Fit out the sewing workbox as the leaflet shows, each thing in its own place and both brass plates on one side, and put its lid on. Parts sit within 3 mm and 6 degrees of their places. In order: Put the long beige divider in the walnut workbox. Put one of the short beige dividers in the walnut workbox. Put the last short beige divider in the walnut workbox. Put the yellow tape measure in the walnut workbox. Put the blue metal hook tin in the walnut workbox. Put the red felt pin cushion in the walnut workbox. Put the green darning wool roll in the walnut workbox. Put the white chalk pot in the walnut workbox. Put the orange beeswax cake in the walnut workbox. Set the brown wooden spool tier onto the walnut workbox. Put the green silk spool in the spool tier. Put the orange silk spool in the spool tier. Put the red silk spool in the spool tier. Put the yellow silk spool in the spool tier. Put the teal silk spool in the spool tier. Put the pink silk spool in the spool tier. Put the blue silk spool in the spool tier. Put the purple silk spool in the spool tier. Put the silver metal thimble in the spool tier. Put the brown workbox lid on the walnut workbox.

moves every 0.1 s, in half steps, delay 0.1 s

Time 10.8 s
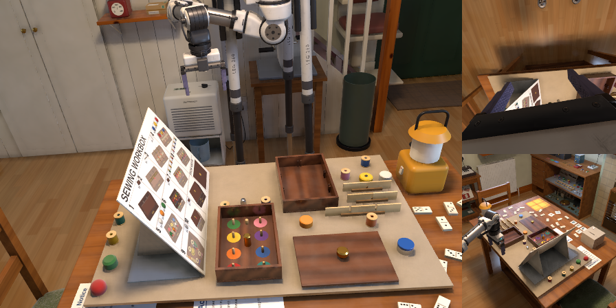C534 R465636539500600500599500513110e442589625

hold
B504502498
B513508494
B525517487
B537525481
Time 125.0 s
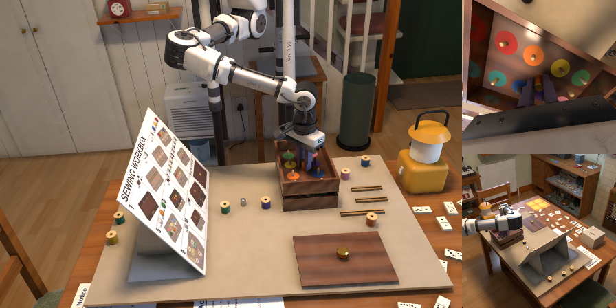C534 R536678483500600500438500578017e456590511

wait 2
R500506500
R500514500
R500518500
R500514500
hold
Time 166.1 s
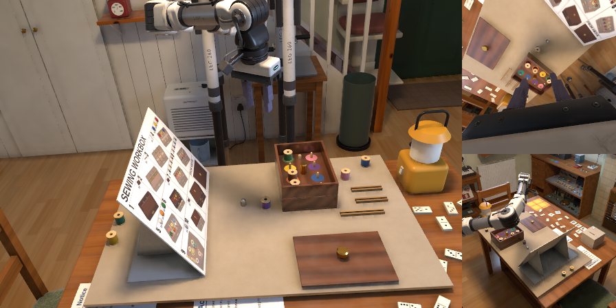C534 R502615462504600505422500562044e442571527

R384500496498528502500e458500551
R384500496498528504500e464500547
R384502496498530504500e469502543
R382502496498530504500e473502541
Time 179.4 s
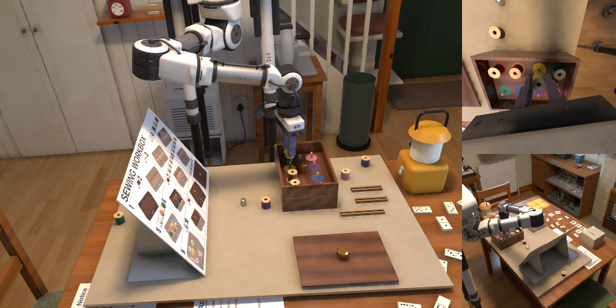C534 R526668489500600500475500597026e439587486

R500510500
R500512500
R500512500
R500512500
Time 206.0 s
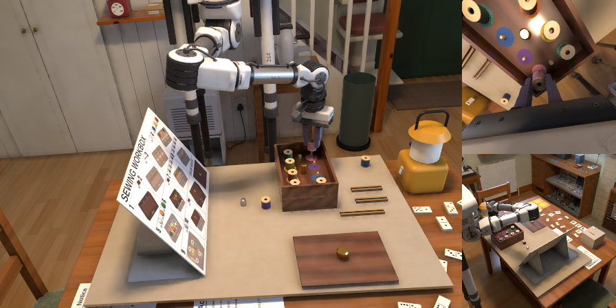C534 R545671501500600500414500550025e461592477

R500512500
R502512500e504500498
R500512500
R500510500
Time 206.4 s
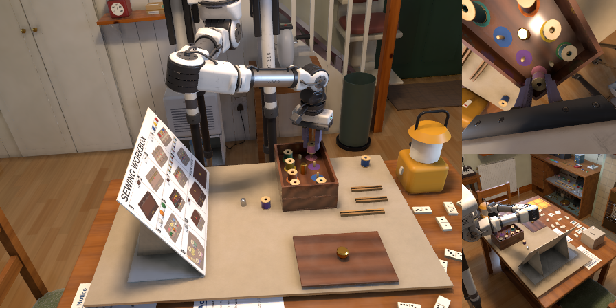C534 R545674501500600500414500551025e461593477

R500510500
R500512500
R500512500
R500512500
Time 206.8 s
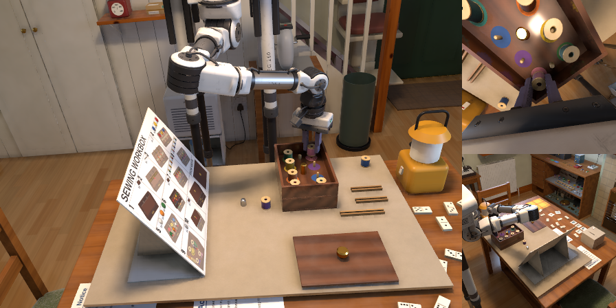C534 R545676501500600500414500551025e462594477

R500512500
R500512500
R500510500
hold
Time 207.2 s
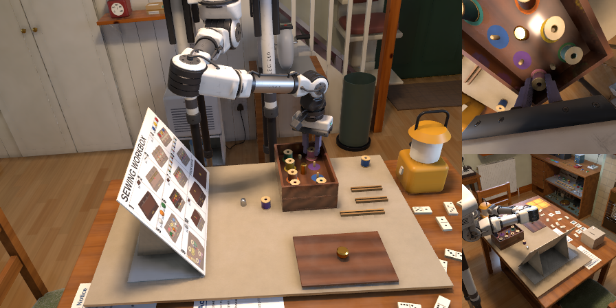C534 R545679501500600500414500551025e462595476

hold
R500498500
hold
hold
hold
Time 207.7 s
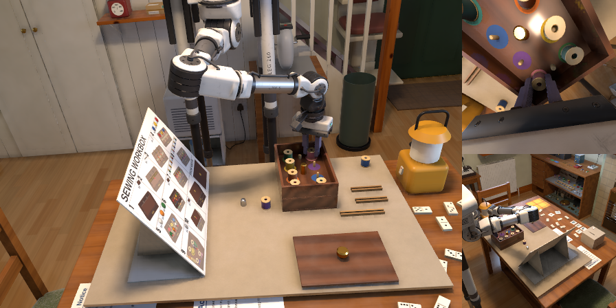C534 R545679501500600500414500551025e462596476

hold
hold
R500498500500500500515
R500496500500500500509
R500498500
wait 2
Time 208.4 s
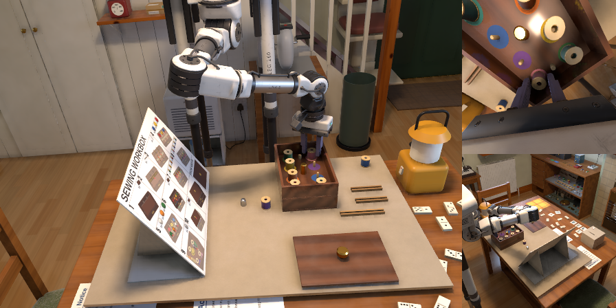C534 R545679501500600500414500551034e462595476

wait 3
R500486500
R500468500
R502444500
R504430498
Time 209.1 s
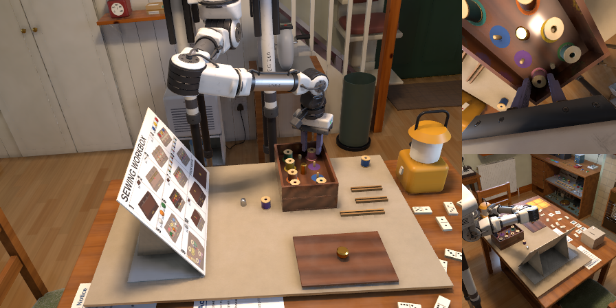C534 R545676501500600500414500550034e462594477

R514428492e508458502
R528438489
R547458484
R559478478
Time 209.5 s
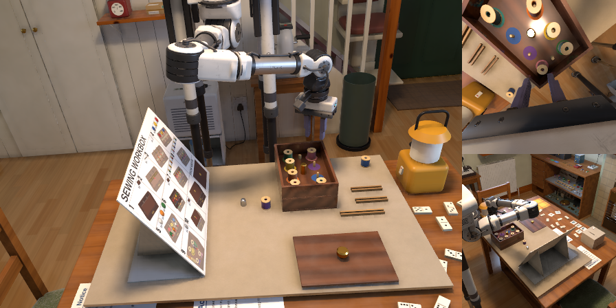C534 R548661500500600500414500551034e463586477

R563498476
R561508478
R545514483e542506493
R526514489
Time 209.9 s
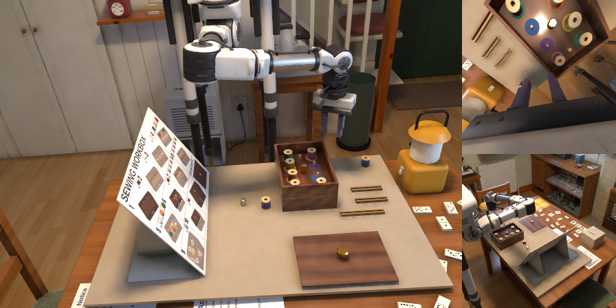C534 R561660495500600500414500551034e474588475

R512510494
hold
hold
hold
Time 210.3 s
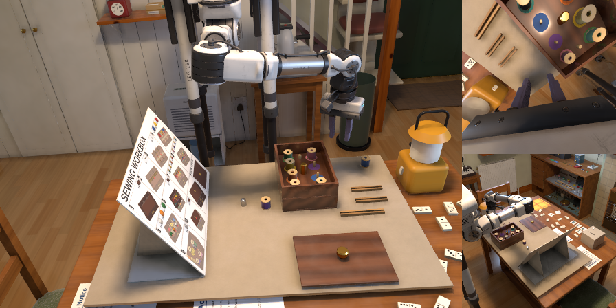C534 R564662494500600500414500551034e478588475

B499502500
B497509500
B494519500
B491528500
B488533500
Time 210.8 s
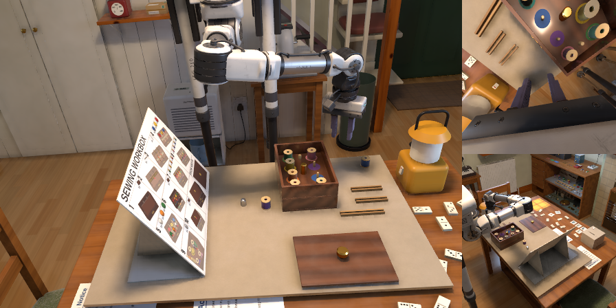C534 R567661495500600500414500551034e481588476

B487536500
B488535500
B490531500
B492523500
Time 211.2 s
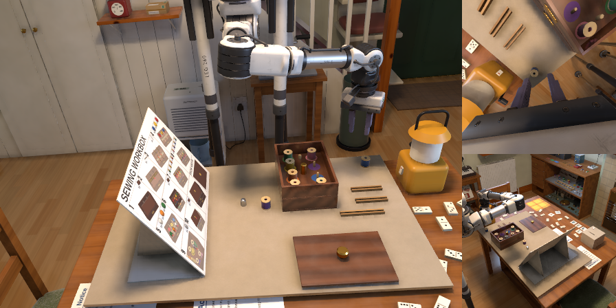C534 R582661500500600500414500551034e495588481

B495514500
hold
hold
hold
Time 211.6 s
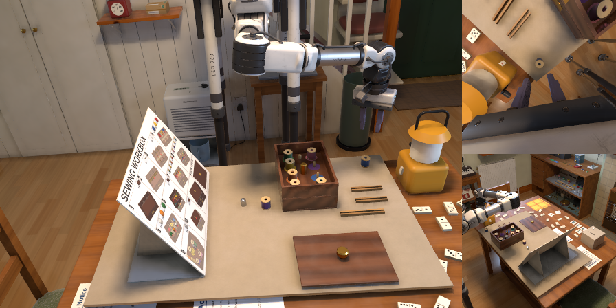C534 R589662503500600500414500551034e502588483

hold
hold
R500510500500500500510
R500526500
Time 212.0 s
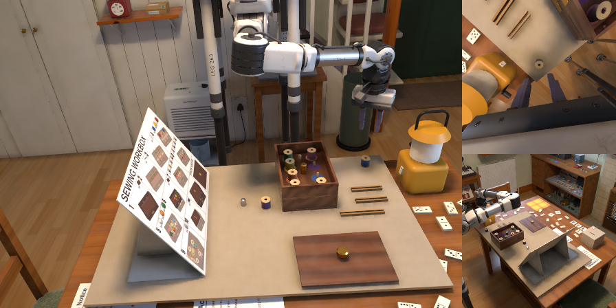C534 R589662502500600500414500551034e502588483

R502550502
R504568502
R502572502e510534498
R500564502
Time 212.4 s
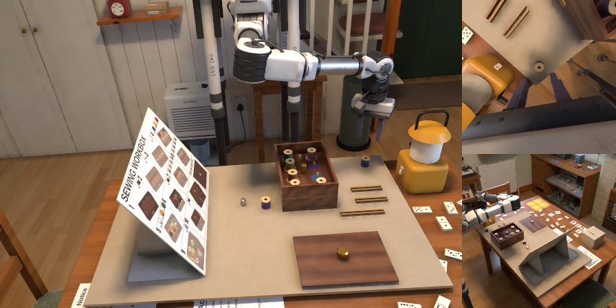C534 R589671503500600500414500551044e503594483

R502548502
R502532502
R502514500
R500504500
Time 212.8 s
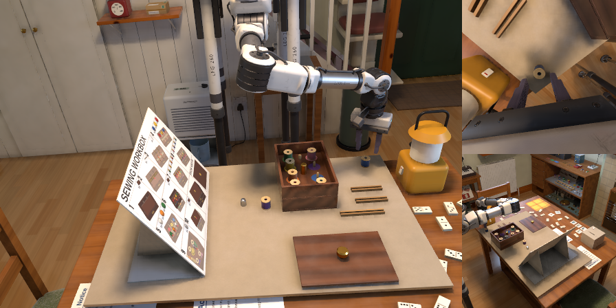C534 R589681503500600500414500551044e505599483

hold
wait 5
R498512500
R498526500
R500538500
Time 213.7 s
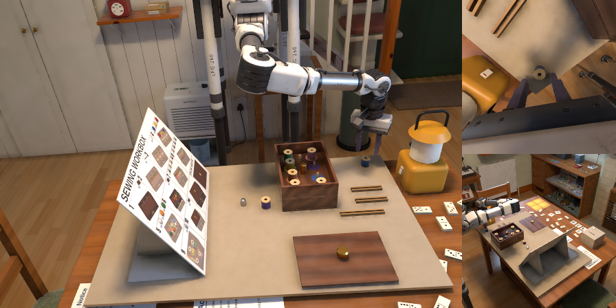C534 R589683503500600500414500551044e505600483

R502540498e508516502
R500534500
R500524500
R500512500
